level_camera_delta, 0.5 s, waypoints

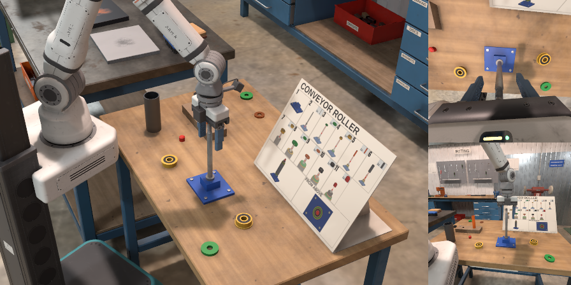R -14 968 1356, 0 100 0, 58 0 -81, 68. Camera 1943, 0 59 81, 100 0 0

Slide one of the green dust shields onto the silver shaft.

R501420490498502503500
